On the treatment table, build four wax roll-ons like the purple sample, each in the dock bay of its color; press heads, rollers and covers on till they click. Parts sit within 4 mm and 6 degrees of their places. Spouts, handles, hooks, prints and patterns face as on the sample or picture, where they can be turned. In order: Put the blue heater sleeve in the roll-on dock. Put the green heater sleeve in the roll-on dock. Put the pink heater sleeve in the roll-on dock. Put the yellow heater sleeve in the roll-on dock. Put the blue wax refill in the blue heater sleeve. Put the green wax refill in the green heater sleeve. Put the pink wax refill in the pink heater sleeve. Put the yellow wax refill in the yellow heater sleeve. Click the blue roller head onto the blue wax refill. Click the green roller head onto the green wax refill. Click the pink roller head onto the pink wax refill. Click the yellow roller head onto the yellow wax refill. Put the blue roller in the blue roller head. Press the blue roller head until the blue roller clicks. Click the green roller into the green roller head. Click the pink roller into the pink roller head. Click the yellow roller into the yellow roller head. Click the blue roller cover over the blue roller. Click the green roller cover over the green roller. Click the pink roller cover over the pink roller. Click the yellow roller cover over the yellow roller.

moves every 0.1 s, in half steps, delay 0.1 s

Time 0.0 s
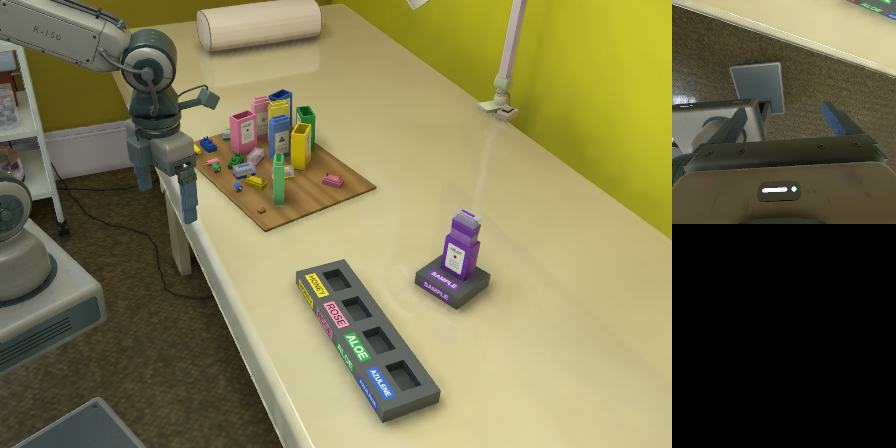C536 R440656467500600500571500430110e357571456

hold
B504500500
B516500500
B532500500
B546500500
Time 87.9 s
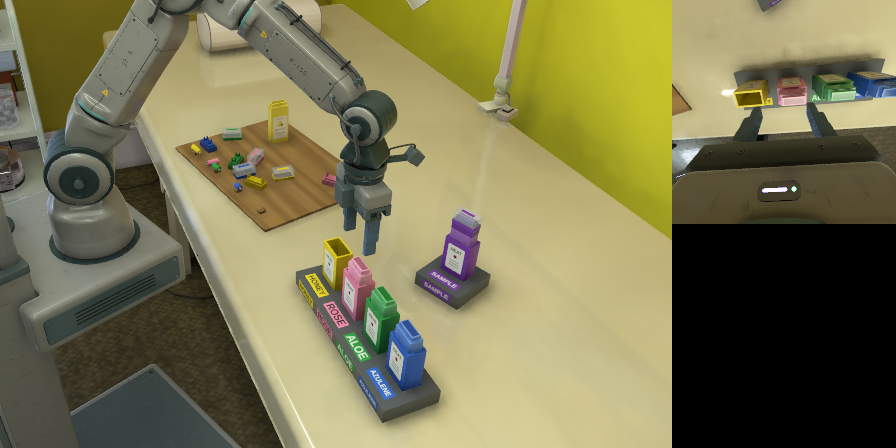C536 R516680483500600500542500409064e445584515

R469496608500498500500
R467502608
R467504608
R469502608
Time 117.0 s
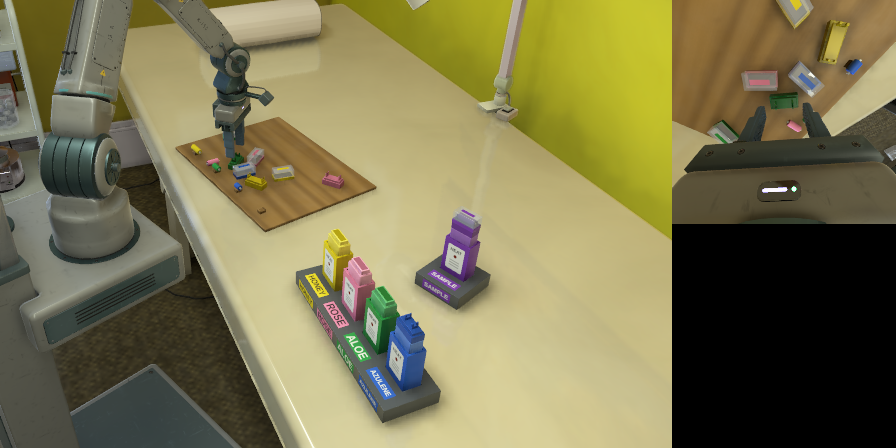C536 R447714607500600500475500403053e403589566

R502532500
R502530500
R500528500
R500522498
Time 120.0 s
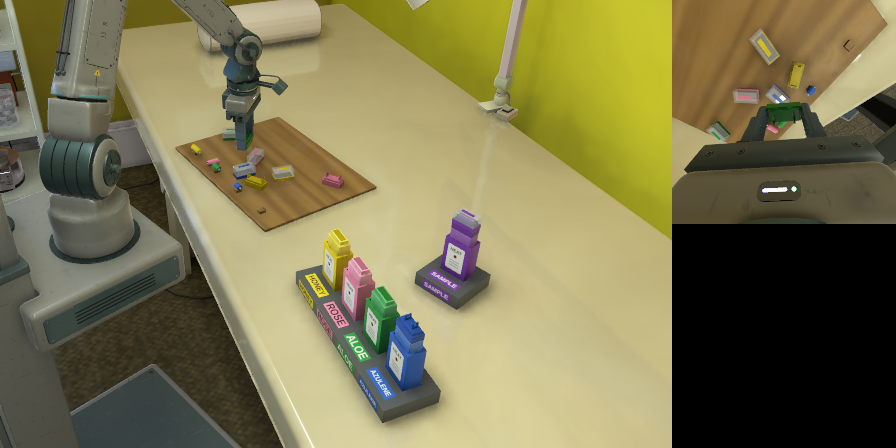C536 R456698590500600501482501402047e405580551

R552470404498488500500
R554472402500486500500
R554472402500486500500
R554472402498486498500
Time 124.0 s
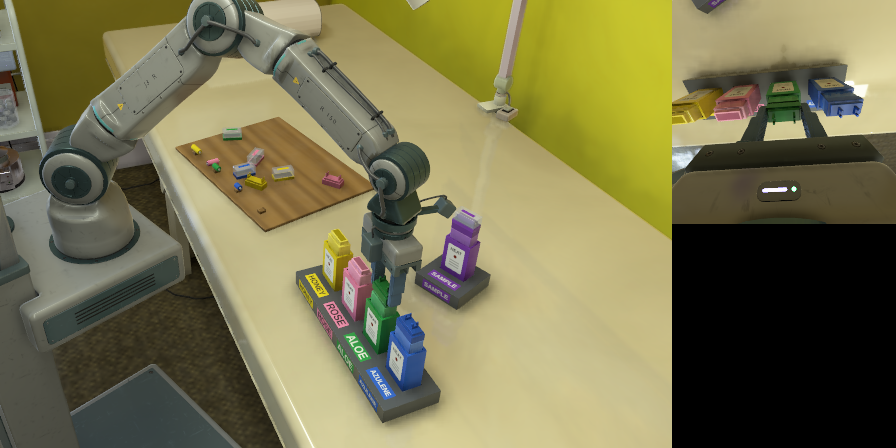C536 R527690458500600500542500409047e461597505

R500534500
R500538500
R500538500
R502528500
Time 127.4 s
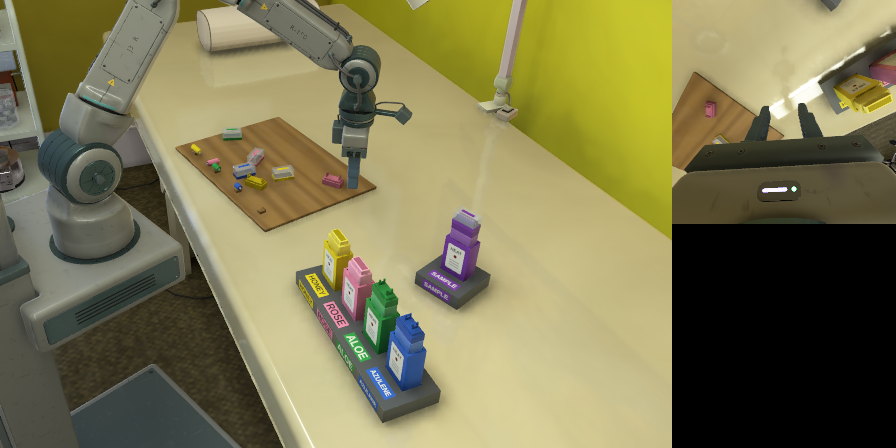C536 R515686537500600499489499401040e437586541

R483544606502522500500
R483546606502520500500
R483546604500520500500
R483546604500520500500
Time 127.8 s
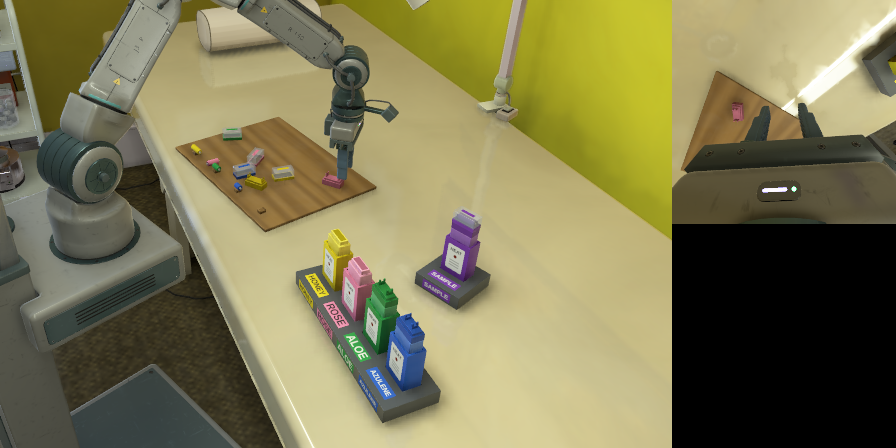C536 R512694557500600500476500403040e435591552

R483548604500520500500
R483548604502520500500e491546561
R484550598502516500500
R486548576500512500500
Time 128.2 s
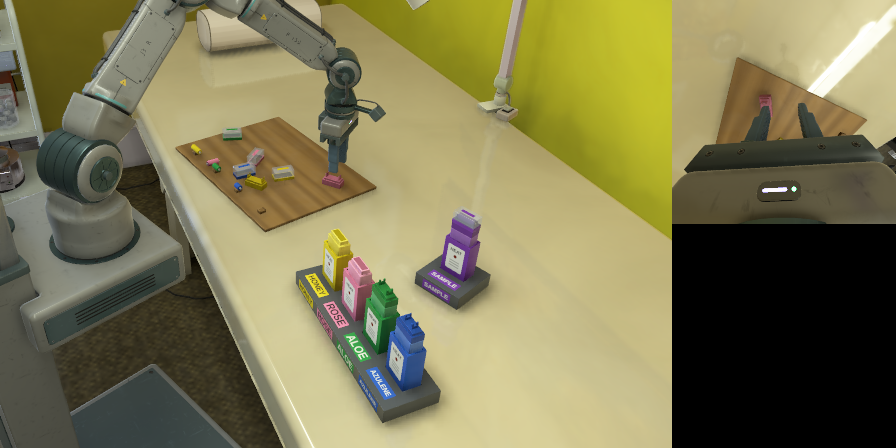C536 R508705581500600500460500408040e434600565

R491540549
R496524523502504500500
hold
hold
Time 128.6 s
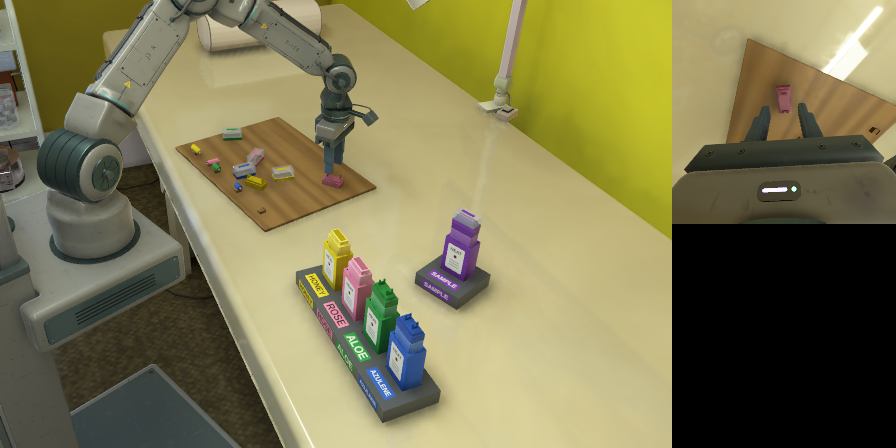C536 R506712590500600500456500410040e434607572

hold
R502518500
R502536498
R502548498
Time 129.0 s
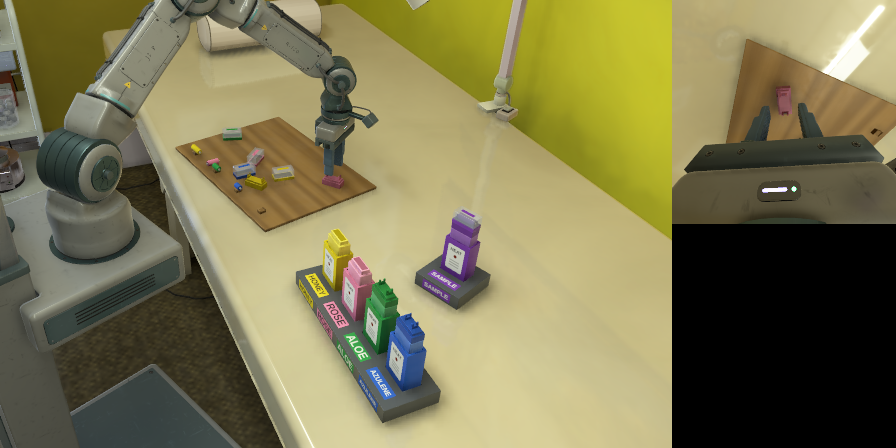C536 R506715590500600500456500410040e434607572

R500544500
R500530500
R500516500
R500506500
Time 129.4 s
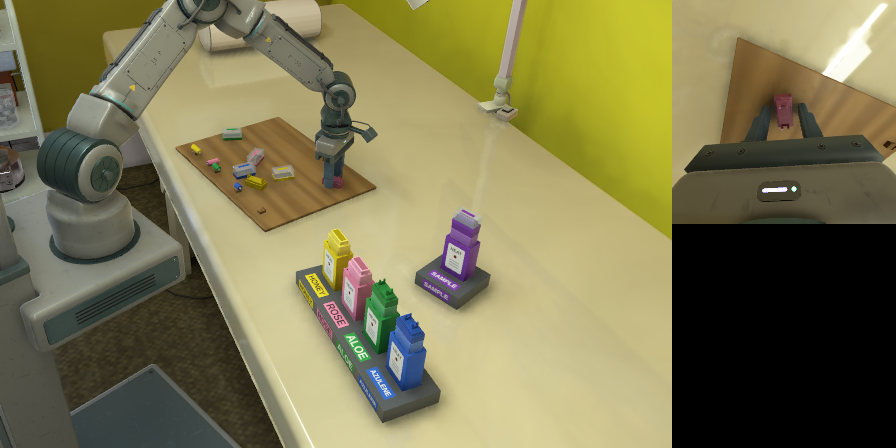C536 R507722590500600500456500410040e437611574

hold
hold
R500500498500500500476
hold
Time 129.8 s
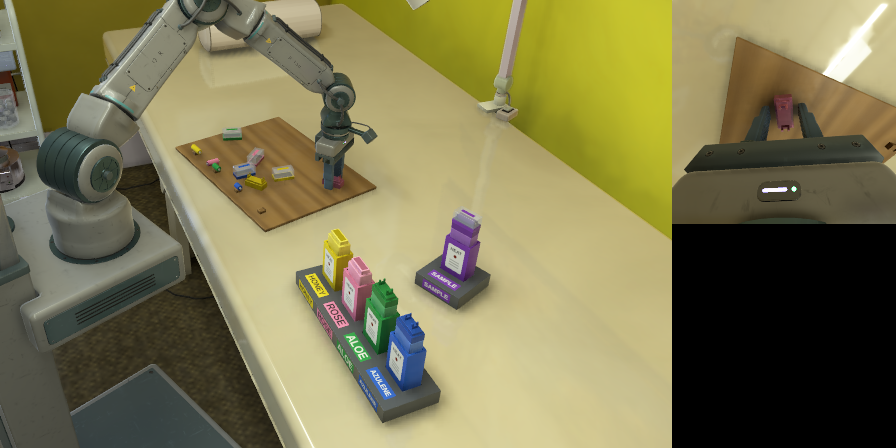C536 R507723590500600500456500410040e437612574

hold
hold
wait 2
R500476498500500500504
R501452492
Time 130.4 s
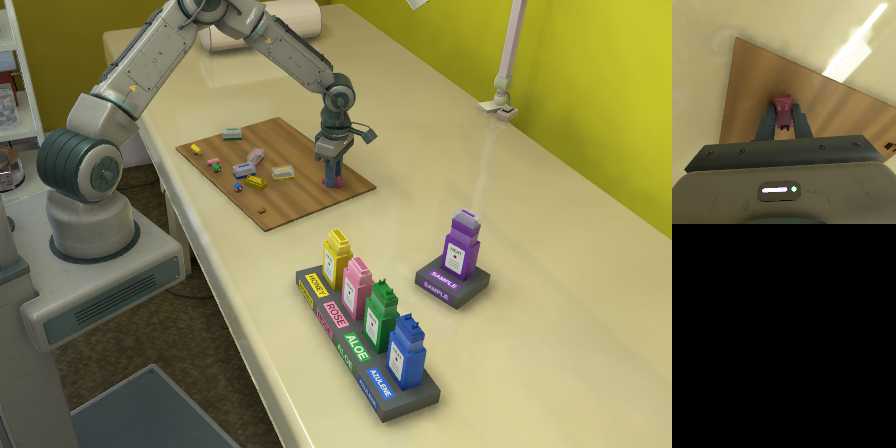C536 R506723590500600500456500410023e437612574

R504432465500504498500
R505428437500508500500
R509430415500512500500
R510438404498516502500e492456461
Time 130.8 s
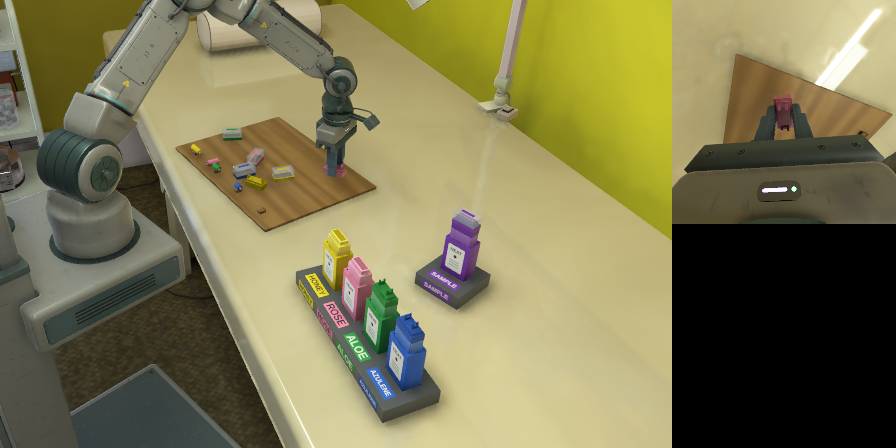C536 R507709581500600500453501412023e435604568

R511444400498518500500e494462462
R511446400498518500500
R509446398500518500500
R511446398500518500500
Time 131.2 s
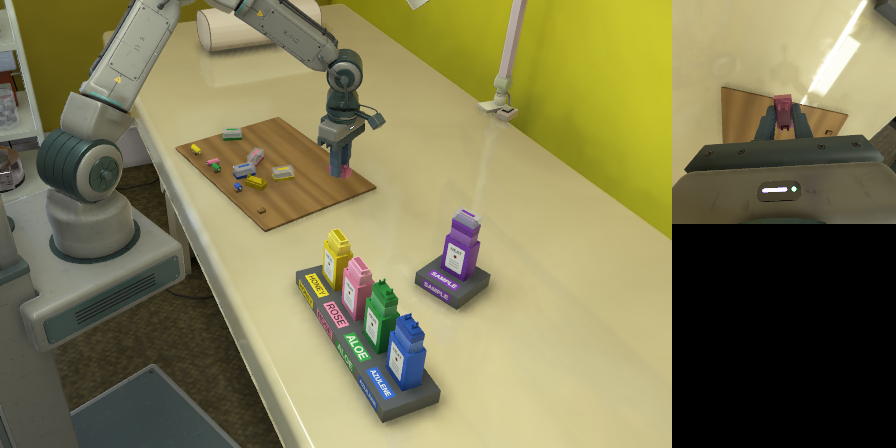C536 R509697560500600500442500418023e433595560

R511450398500518500500
R511456396498520500500
R511460394500520500500
R510464392500520500500
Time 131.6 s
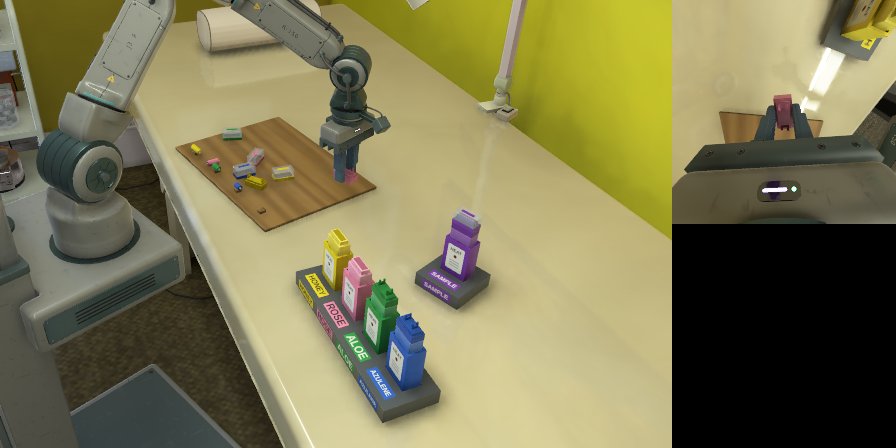C536 R512687539500600500431500427023e433588550

R510468390500520500500
R512472390498520500500e521498470
R512478390498520502500e527502471
R512484388500520500500e533506468
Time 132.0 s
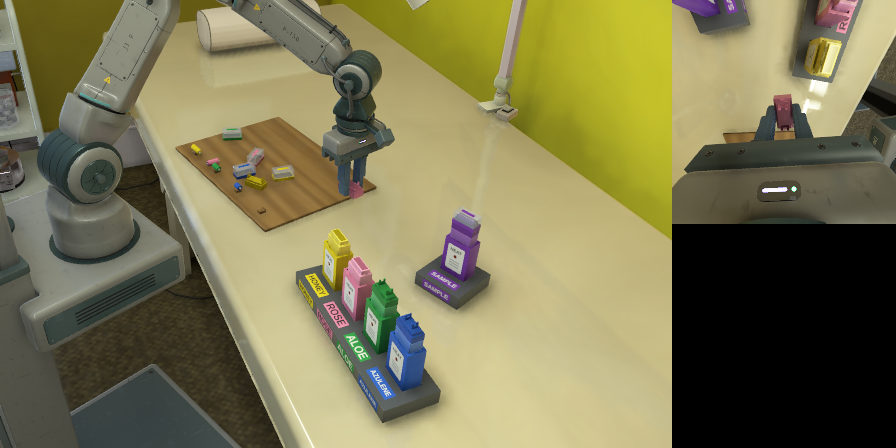C536 R514681517500600500422500438023e436586542

R512486386500520500500
R512488386500520500500
R512490388498520500500
R512494392498518500500
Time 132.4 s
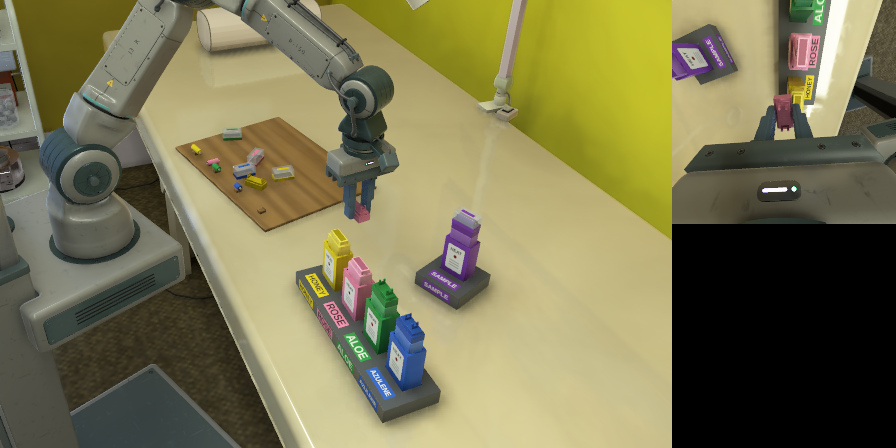C536 R516678493500600500414500450023e443587534

R509502415500514500500
R506512441500508498500
R503512472
hold
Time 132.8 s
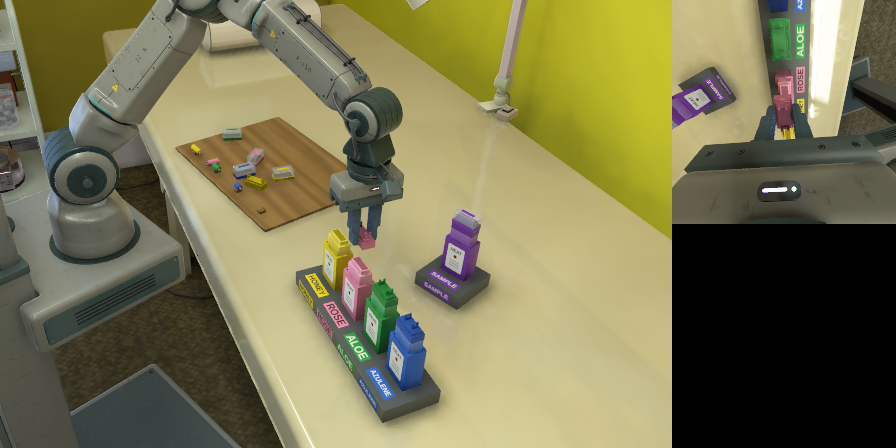C536 R517679478500600500410500457023e451590527

hold
hold
R500518500
R498536498
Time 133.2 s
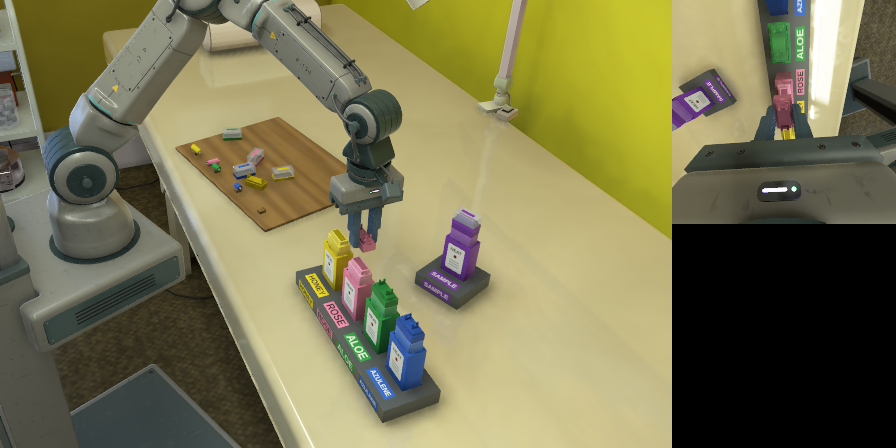C536 R518679477500600500410500457023e451590527

R500544498
R500538500
R500530500
R500524500
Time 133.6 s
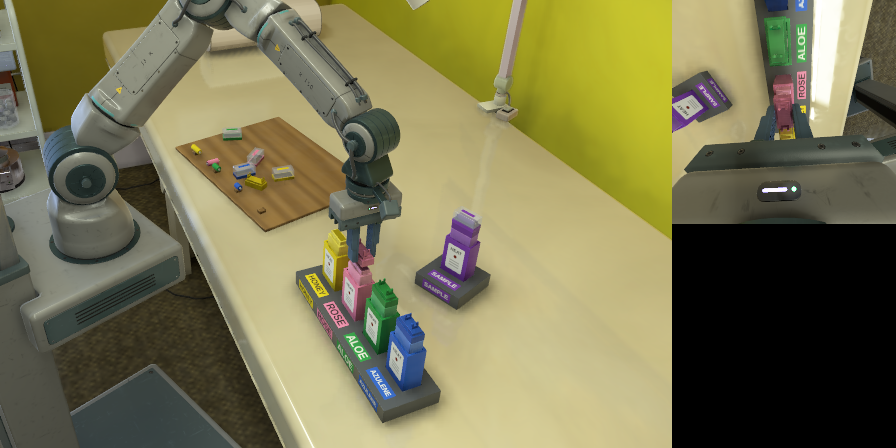C536 R518688477500600500410500457023e454593527

R500520500
R500518500
R498522500
R500528500
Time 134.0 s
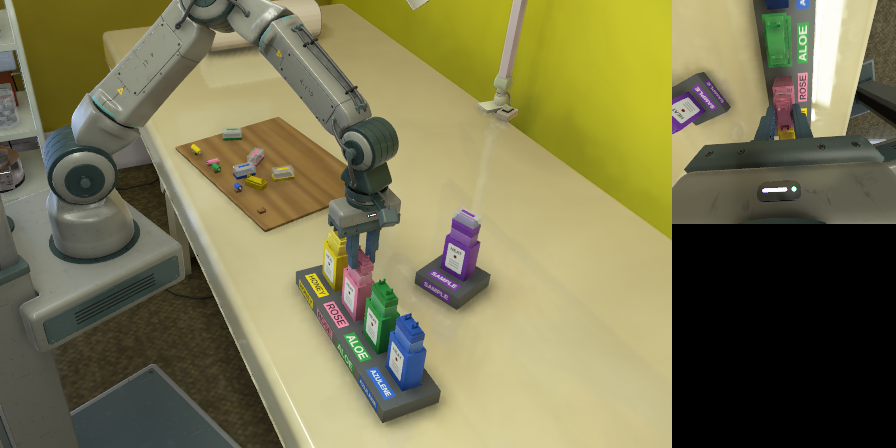C536 R517691477501600500410501457023e455594527

R500532500
R500536502
R500530502
R500528502
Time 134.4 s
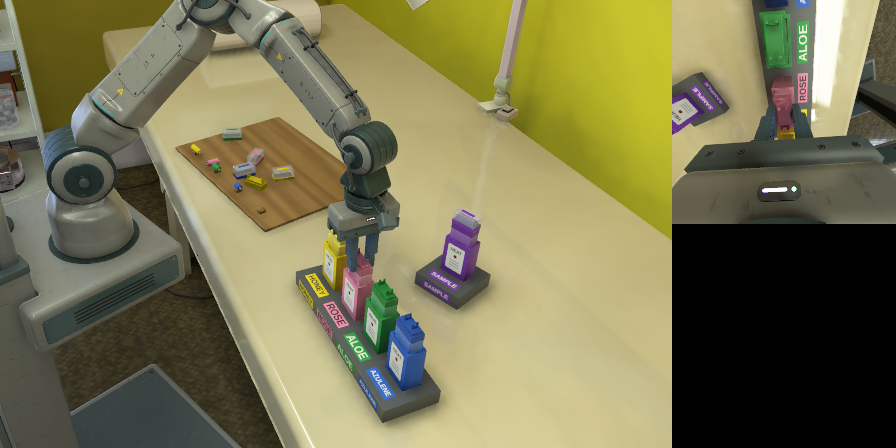C536 R517692477501600500410501457023e456594526

R502516502
R502504502
R500502502
hold
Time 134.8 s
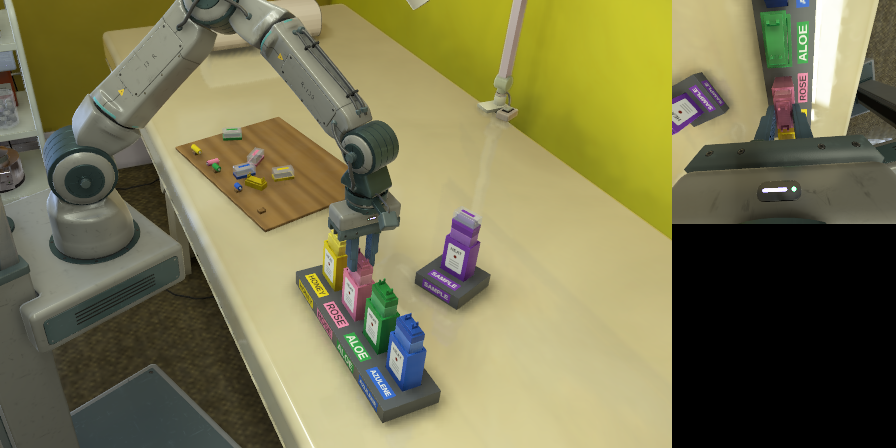C536 R517692477500600500410500457023e456594526

R500502500
hold
R500502500500500502517
hold
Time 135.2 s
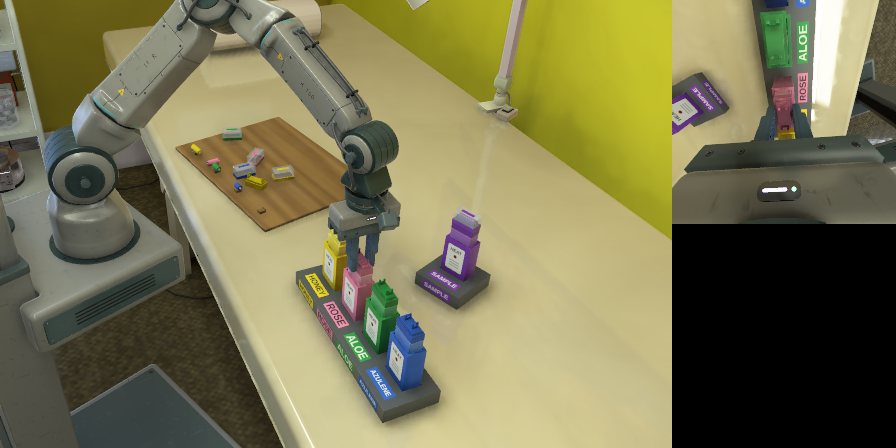C536 R517692477500600500410500457023e456594526

hold
hold
R500494502
R500476500e493494507
R498454504
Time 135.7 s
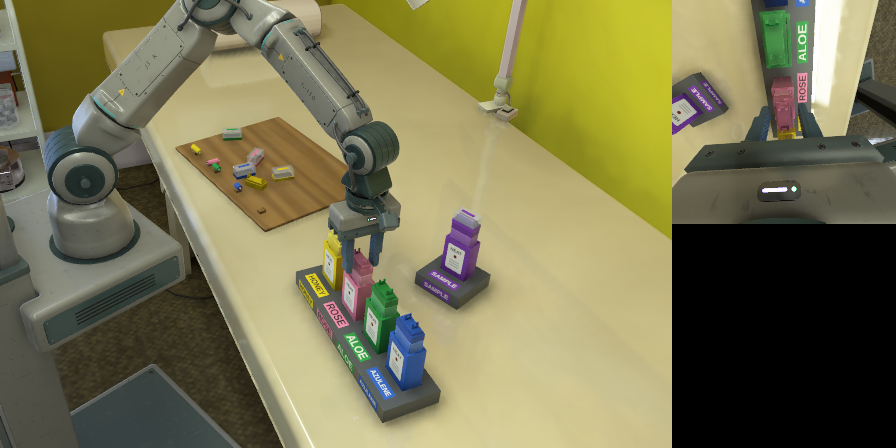C536 R517692477500600500410500457040e456594526

R486440524500498500500
R473442551500494500500
R460464575500490500500
R452490592500486500500
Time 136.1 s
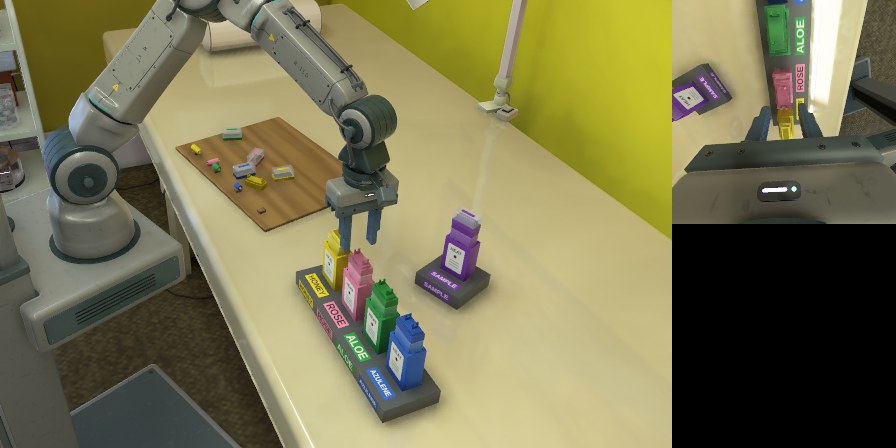C536 R516683480500600500410500456040e449589529

R448506598500484500500
R448508600500482500500
R448510600500482500500e434478523
R448512598500482502500e438482521
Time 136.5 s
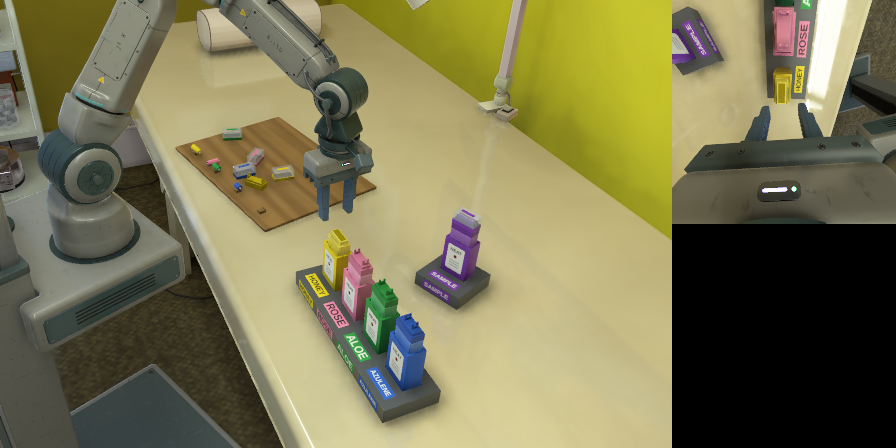C536 R506681499500600500415500447040e434582535

R448516598500482502500e443484514
R448518598502482500500e449484510
R448522598502482500500
R450524598500482500500
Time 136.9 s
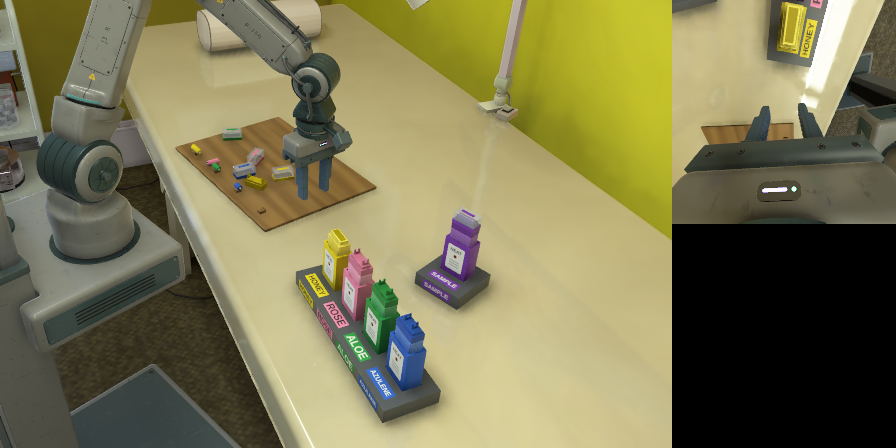C536 R494684522500600500424500435040e421578538

R450528596500484502500
R450532596500484502500
R450534594500482500500
R452538594502482500500
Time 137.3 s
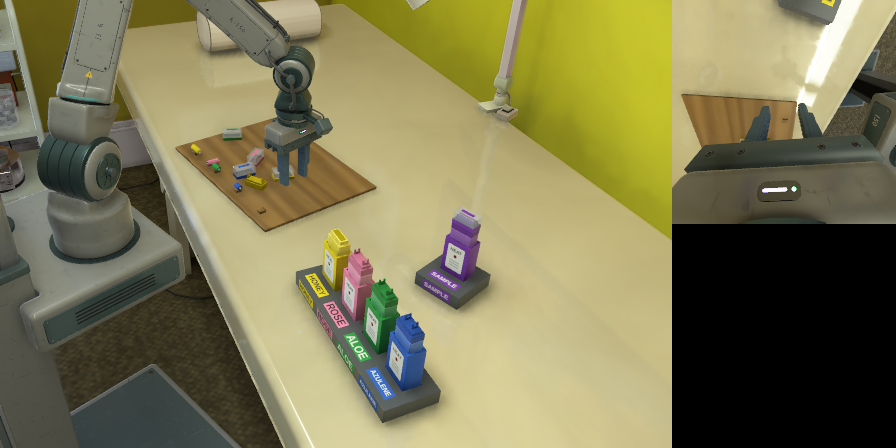C536 R484689542500600499432499427040e414577542

R452540594502484500500
R454544592500484500500
R452544592500484500500
R452544592500484500500e483524550
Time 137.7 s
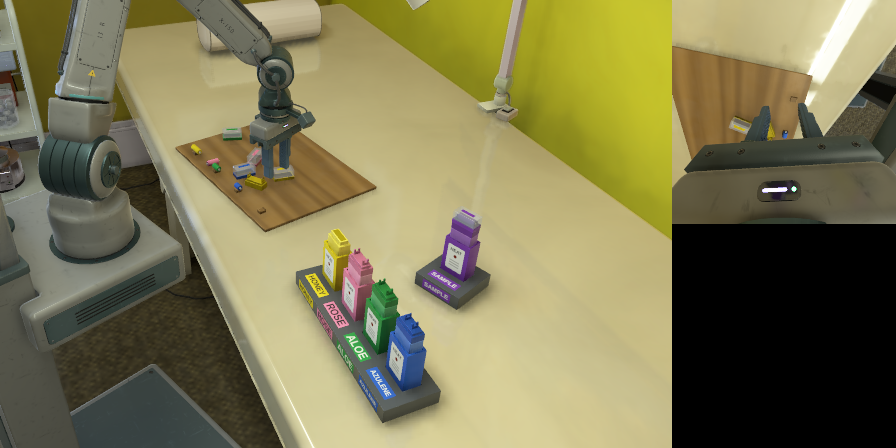C536 R474698561500600499442500419040e410579549

R453544590502484500500e481528550
R455546585502486500500
R465544566502490502500
R478538543
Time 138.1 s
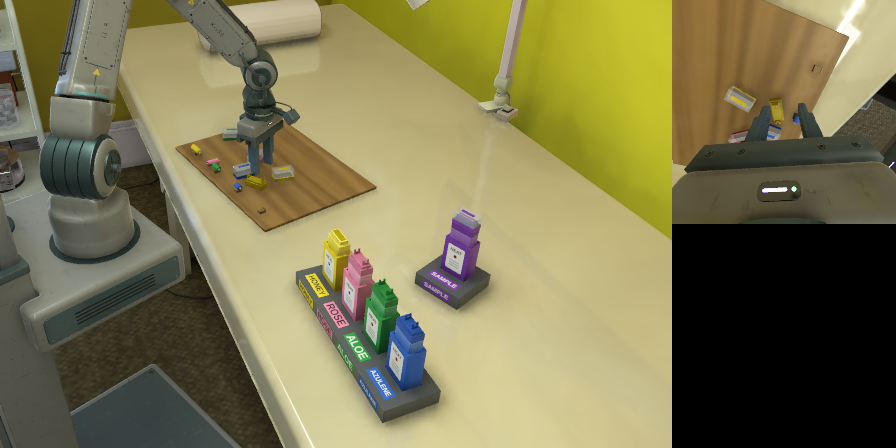C536 R466706577500600499450500413040e406585559

R492522519500498500500
R497508506
hold
hold
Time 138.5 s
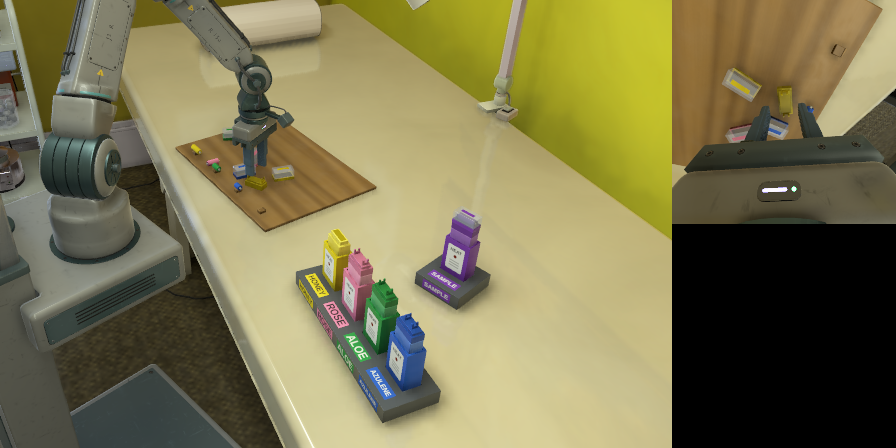C536 R461712585500600499453500412040e406588564

hold
hold
R500518496500500500497
R500536496
R500546496
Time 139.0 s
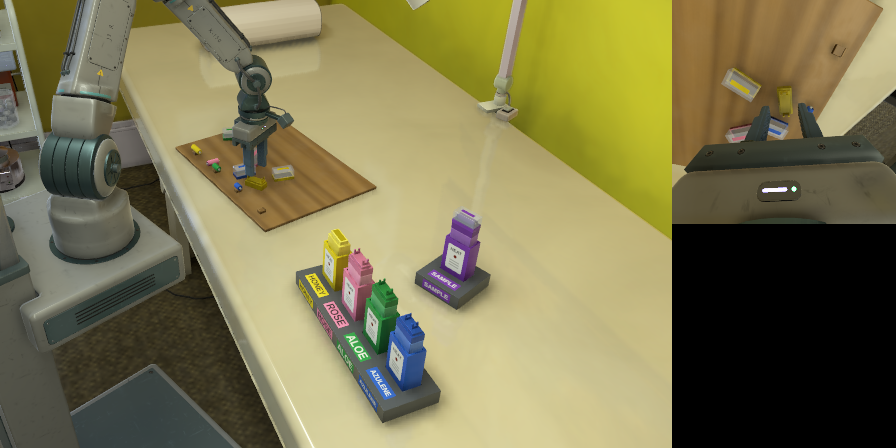C536 R461714585500600500453500412038e407589564

R500542498
R500530500
R500516500
hold
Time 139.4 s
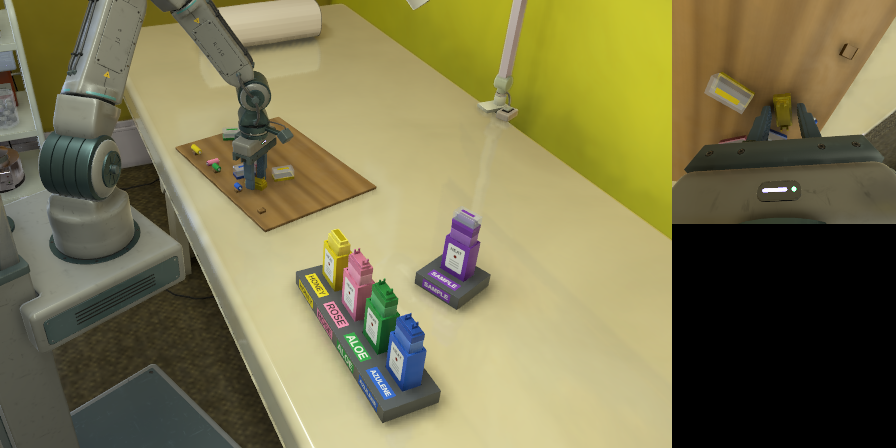C536 R461722584500600499453499412037e411593568

hold
hold
R500500500500500500479
hold
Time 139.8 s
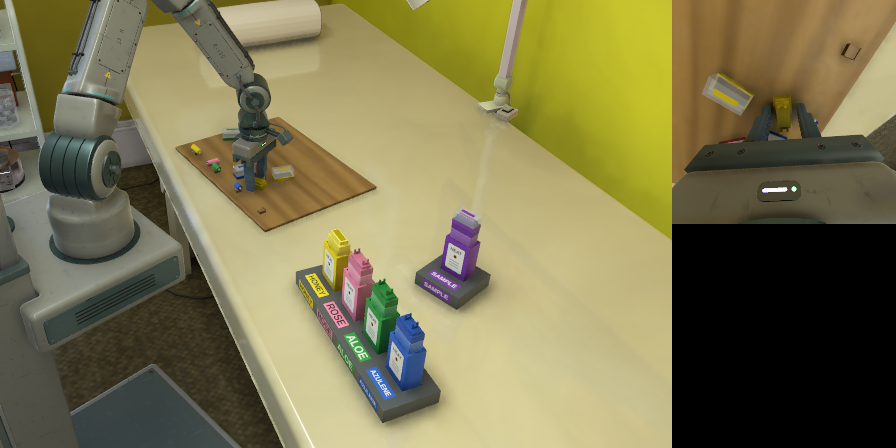C536 R461723584500600500453500412037e411593568

hold
hold
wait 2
R502478498500500500504
R505452493500502500500
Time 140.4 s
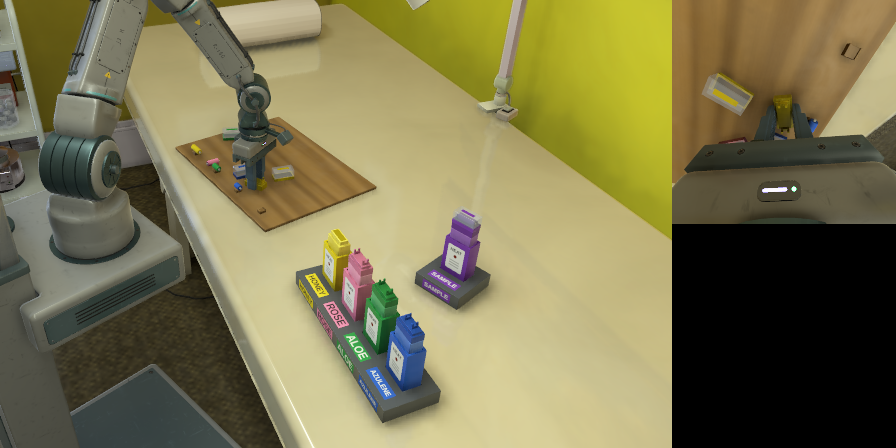C536 R461722584500600499453500412023e411593568

R515432472500504500500
R526424447500508500500
R538428427500514500500
R545434419500518500500
